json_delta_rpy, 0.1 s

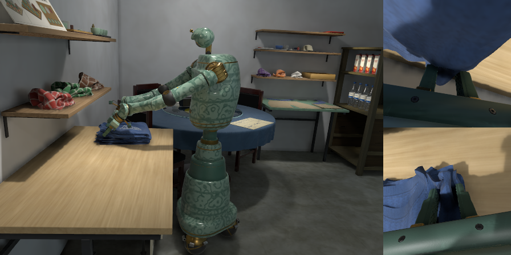R 698 -130 864, 64 16 -75, 10 -99 -12, 30. L 698 79 864, 64 -14 -76, 8 99 -12, 27. Base. Camera 532 1889 1397, -20 -94 -26, -98 19 5

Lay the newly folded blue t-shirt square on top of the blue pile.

{"right": {"position": {"x": 0.2, "y": -2.1, "z": -0.1}, "rotation": {"roll": -0.5, "pitch": 0.0, "yaw": -0.3}, "grip": 0.28}, "left": {"position": {"x": 0.3, "y": 2.2, "z": 0.4}, "rotation": {"roll": 0.6, "pitch": -0.1, "yaw": 0.3}}}
